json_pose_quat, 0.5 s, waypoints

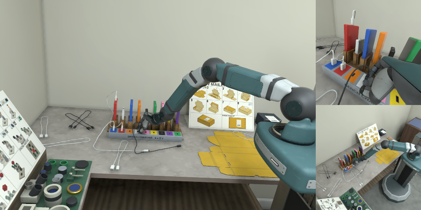R 548 -547 37, 52 1 -86, 11 -99 5, 4, tips 21 33 107, 18 59 109, 7 45 63. Base. Camera 570 745 707, -8 -93 -37, -99 5 10
{"arm": {"position": [0.548, -0.547, 0.037], "rotation": [0.010, 0.962, 0.060, 0.268], "gripper": 0.004, "thumb": [0.021, 0.033, 0.107], "index": [0.018, 0.059, 0.109], "middle": [0.007, 0.045, 0.063]}, "base": [0.000, 0.000, 0.000]}

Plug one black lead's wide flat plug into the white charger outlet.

{"arm": {"rotation": [0.011, 0.962, 0.060, 0.267], "gripper": 0.000, "thumb": [0.021, 0.055, 0.093], "index": [0.023, 0.037, 0.094], "middle": [0.007, 0.045, 0.062]}}
